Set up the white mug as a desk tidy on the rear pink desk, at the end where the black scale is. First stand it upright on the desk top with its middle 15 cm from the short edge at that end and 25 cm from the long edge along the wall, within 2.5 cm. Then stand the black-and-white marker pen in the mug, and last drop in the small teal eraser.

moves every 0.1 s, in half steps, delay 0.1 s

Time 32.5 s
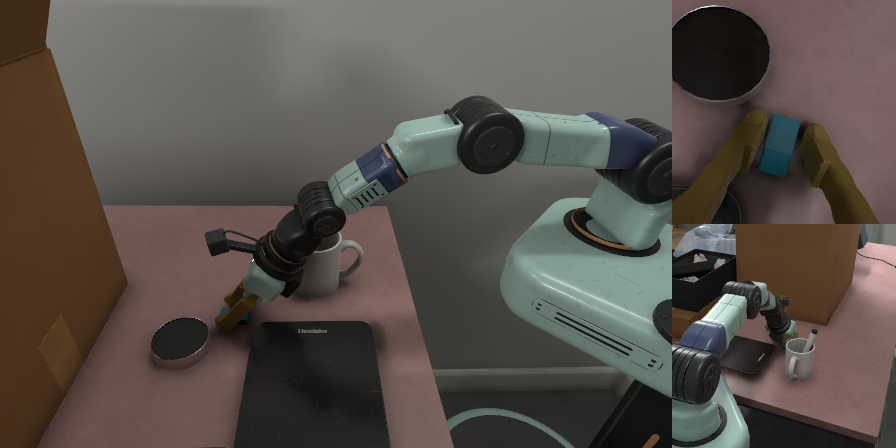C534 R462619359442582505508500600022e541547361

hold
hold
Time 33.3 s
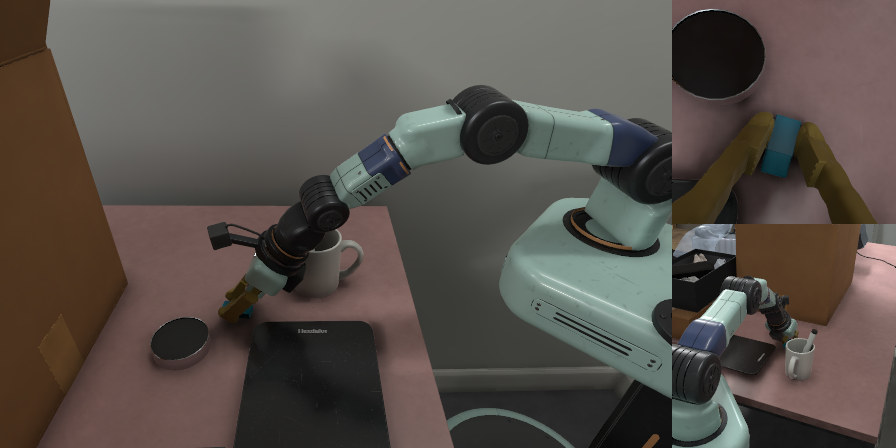C534 R463614361442581507511499599019e543539361

R542410527513522508500
R548406532514526512500
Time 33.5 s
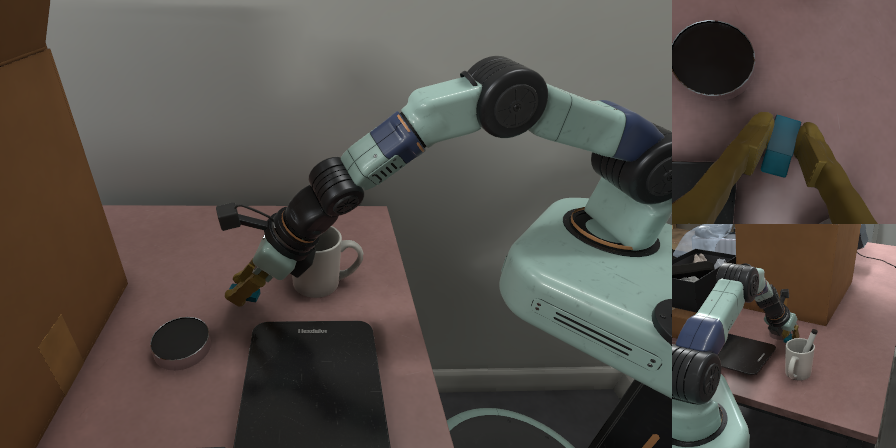C534 R466607363441580512515497599019e545534361

R553404536516528515500
R561408540518530517500
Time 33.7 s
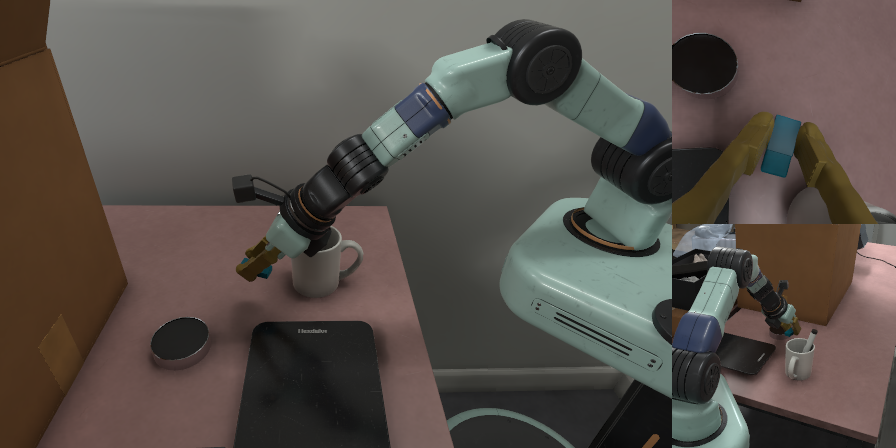C534 R471598366439576521524493597019e550525360

R568426545518530517500
R572454547516526517500
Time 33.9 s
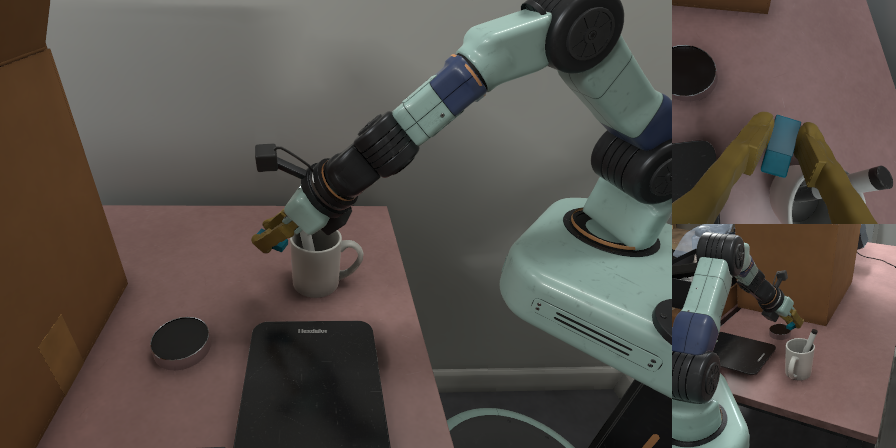C534 R479586371436569534536488592019e559514359

R566498544514522516500
R553532536510518514500
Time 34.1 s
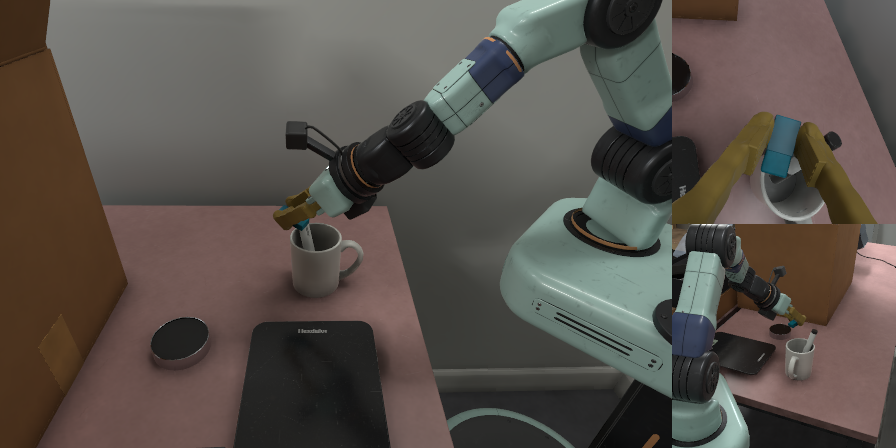C534 R485582374436565541543487589019e562512359

R531546521507512509500
R515546510505508507500
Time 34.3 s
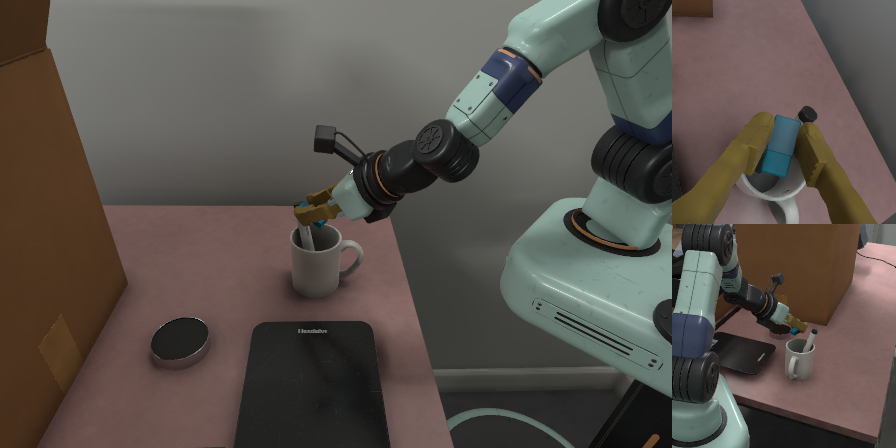C534 R491585378435560547549486586019e563512359

R507540505503506505500
R504530503502504502500
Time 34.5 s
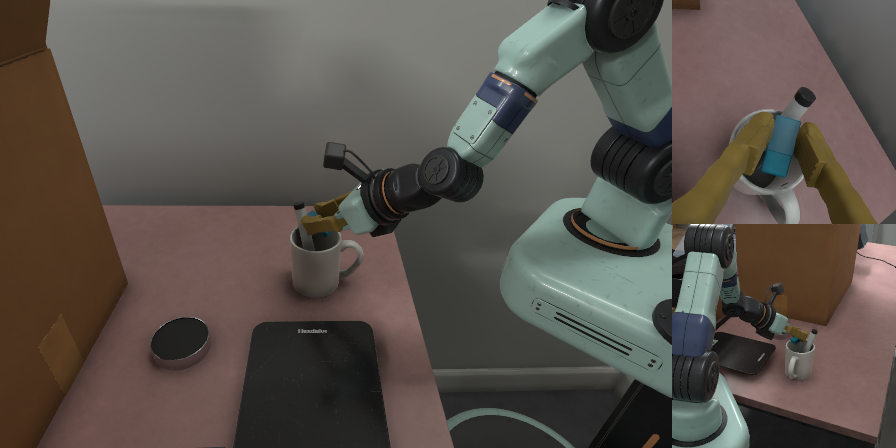C534 R493590379435557550552486584019e560515357

R502518500
hold
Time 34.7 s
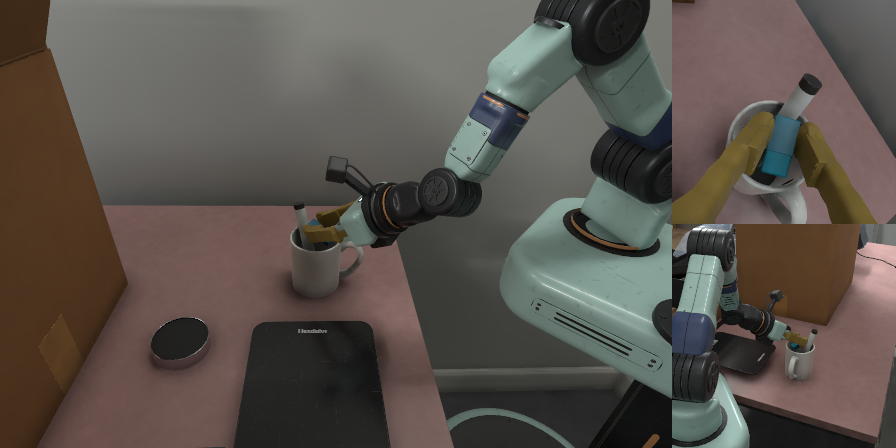C534 R493594380435556552554485583019e557518356

hold
hold
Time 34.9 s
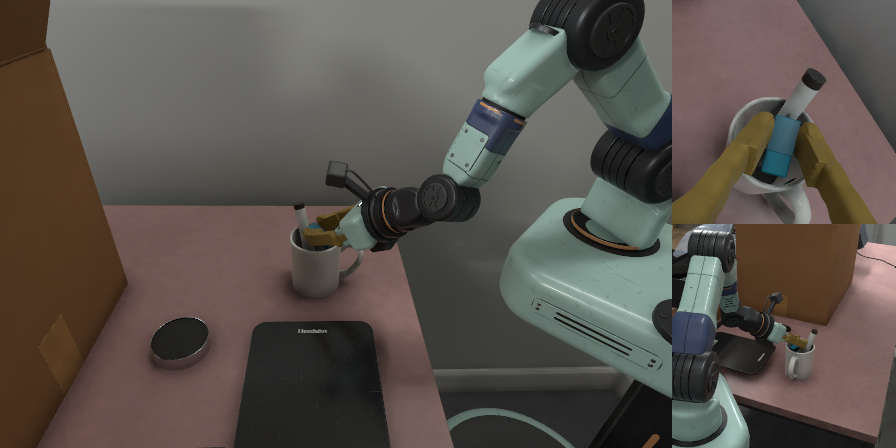C534 R493594379435556552554485583019e557518356

R500498500500500500514
hold
R500500500
hold
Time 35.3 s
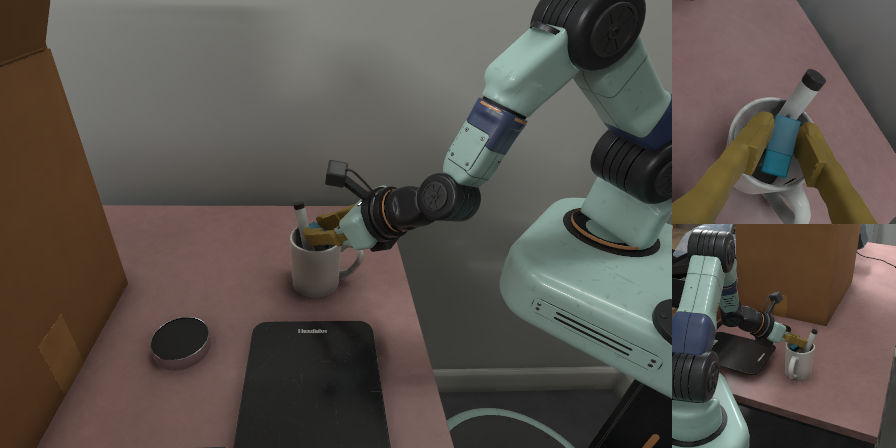C534 R493594379435556552554485583019e557518356

hold
hold
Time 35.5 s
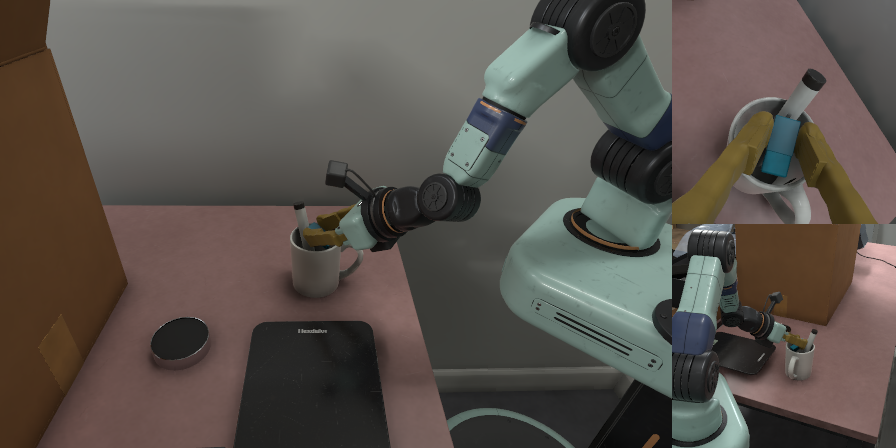C534 R493594379435556552554485583027e557518356

R500496500
R500472500
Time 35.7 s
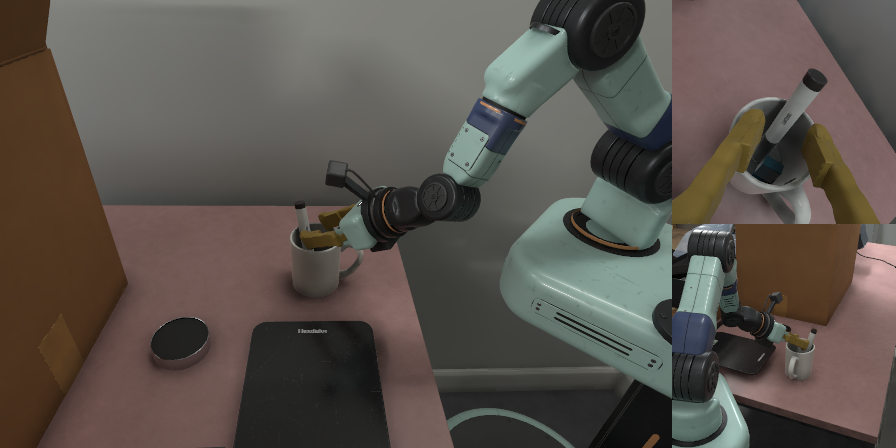C534 R493594379435556552554485583033e557518356

R502446502500500500537
R504428501493500495500
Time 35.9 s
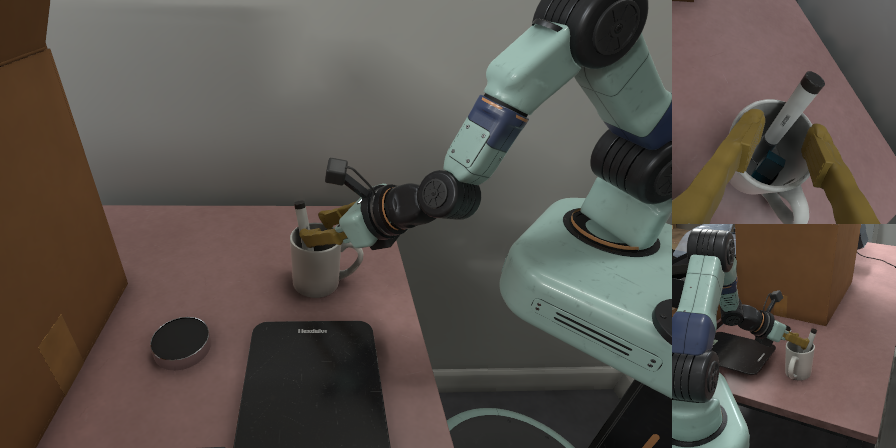C534 R493590379435556552554485583037e560514357

R504424499485498490500
R503434496480496485500
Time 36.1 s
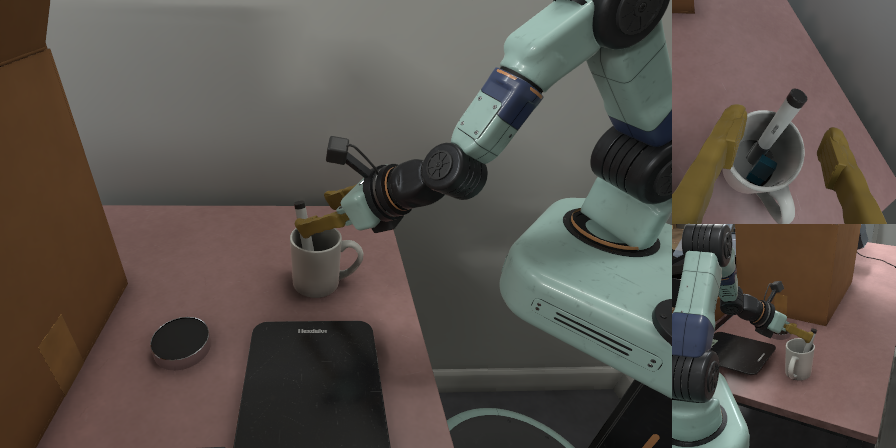C534 R494583379437560550553487584070e567509360

R503450496476496482500
R501458494476496484500
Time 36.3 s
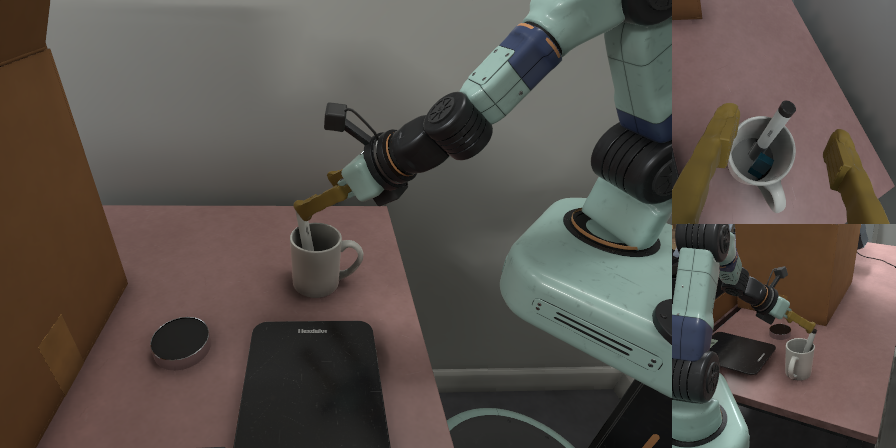C534 R494576379440567544551491585070e571507362

R503462494478496485500
R503466494482496487500
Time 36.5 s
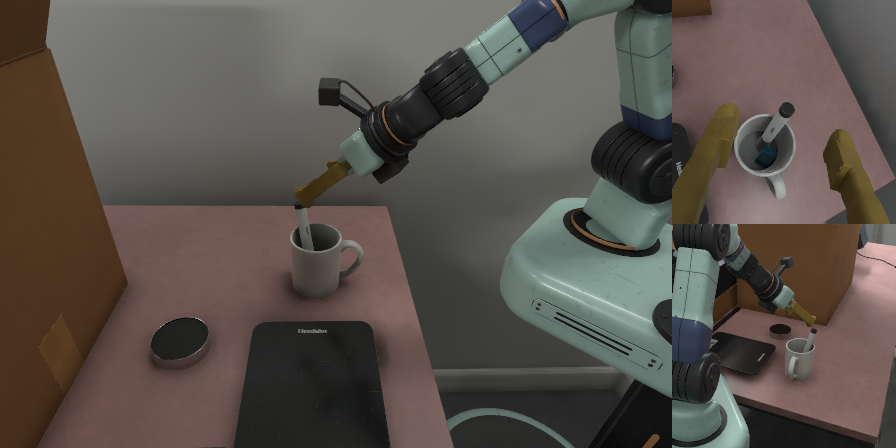C534 R494573379442572538550494586070e572506363

R503470494487496490500
R503482496493498495500
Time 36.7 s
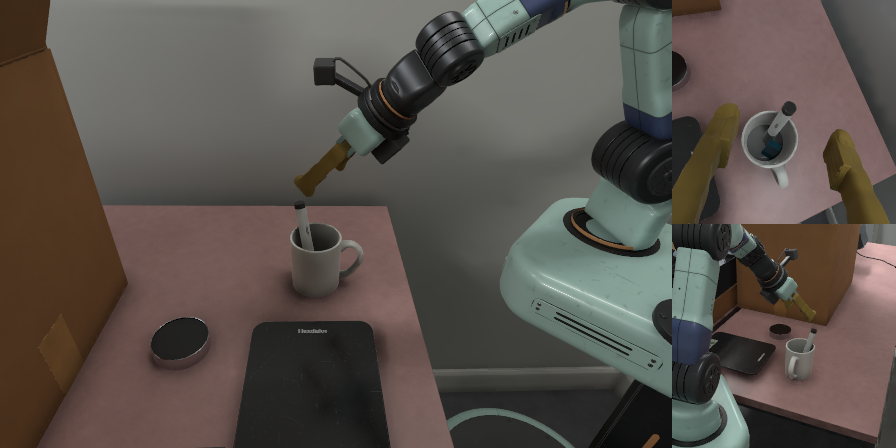C534 R494568378446578531549499587070e574505365

hold
hold
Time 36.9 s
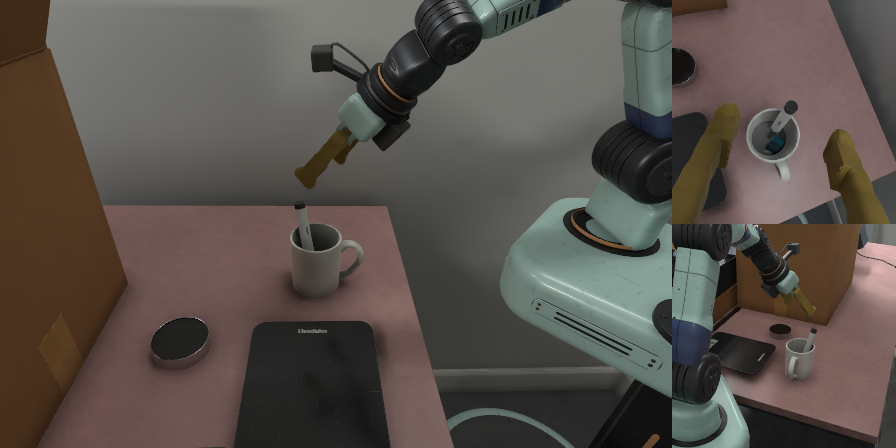C534 R495567377447580529548500588070e575505365

hold
hold
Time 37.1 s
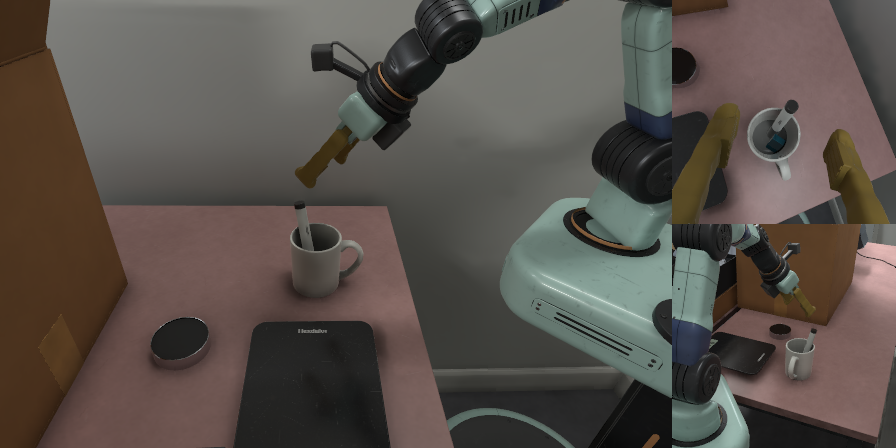C534 R495567378447580529548500588070e575505365

hold
hold
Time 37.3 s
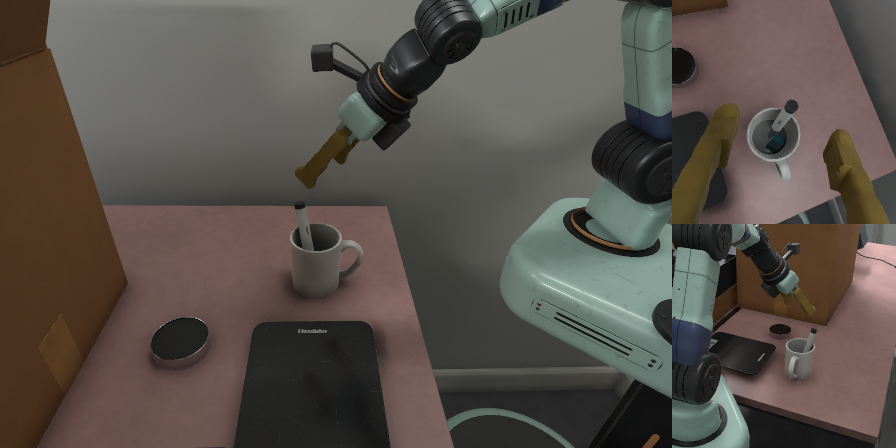C534 R495567378447580529548500588070e575505365

hold
hold
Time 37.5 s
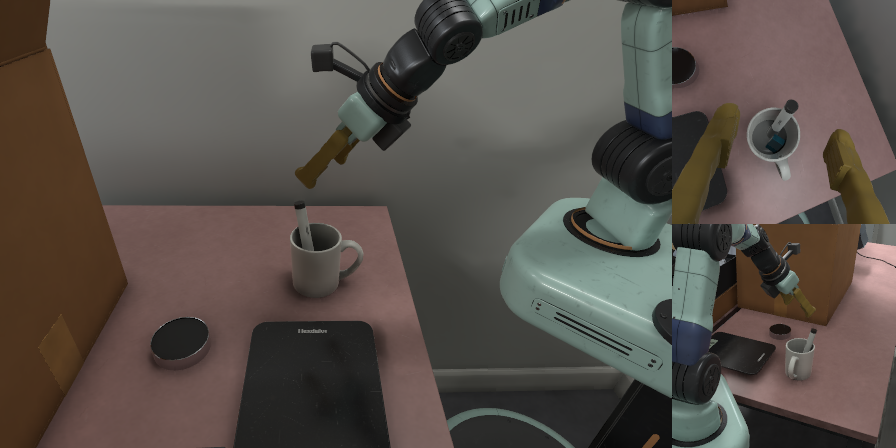C534 R495567378447580529548500588070e575505365

hold
hold
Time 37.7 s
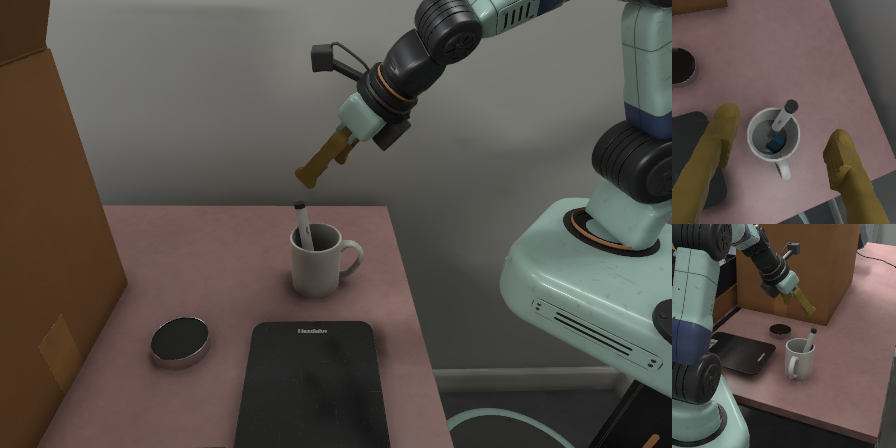C534 R495567378447580529548500588070e575505365

done
